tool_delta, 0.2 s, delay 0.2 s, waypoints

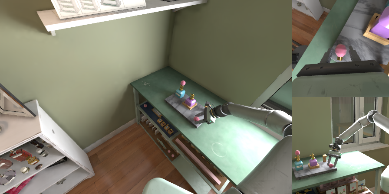R 370 746 496, -55 81 20, 35 0 94, 54. Base. Camera 794, 0 72 69, 100 0 0

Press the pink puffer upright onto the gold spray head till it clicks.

R508499495500468500500 B500500500
